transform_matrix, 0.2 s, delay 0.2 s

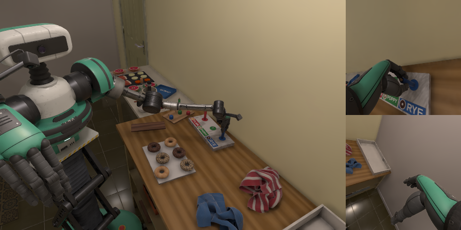R 448 -262 537, 0 0 -100, 100 0 0, 96, tips 15 -12 123, 21 106 124, 4 106 125, -13 107 122, -28 104 102. L 512 624 91, -1 1 -100, 0 -100 -1, 8, tips 15 -36 124, 24 -60 126, 6 -59 125, -10 -40 64, -21 -39 58. Base. Camera 785 -367 841, -44 71 -55, 85 53 0
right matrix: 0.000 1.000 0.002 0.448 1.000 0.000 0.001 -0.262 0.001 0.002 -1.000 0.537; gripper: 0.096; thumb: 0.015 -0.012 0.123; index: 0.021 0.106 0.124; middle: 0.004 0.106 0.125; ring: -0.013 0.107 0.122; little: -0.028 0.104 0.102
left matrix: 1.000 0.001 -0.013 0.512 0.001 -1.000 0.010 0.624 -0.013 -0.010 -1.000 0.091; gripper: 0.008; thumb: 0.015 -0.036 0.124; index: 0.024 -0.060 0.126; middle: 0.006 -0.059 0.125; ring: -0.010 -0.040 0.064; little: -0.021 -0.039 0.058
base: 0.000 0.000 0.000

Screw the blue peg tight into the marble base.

right matrix: 0.000 1.000 0.003 0.448 1.000 0.000 0.001 -0.262 0.001 0.003 -1.000 0.537
left matrix: 0.685 -0.728 -0.006 0.513 -0.728 -0.685 0.018 0.625 -0.017 -0.008 -1.000 0.092; gripper: 0.000; thumb: 0.017 -0.049 0.119; index: 0.023 -0.052 0.122; middle: 0.006 -0.055 0.123; ring: -0.009 -0.040 0.060; little: -0.020 -0.040 0.055
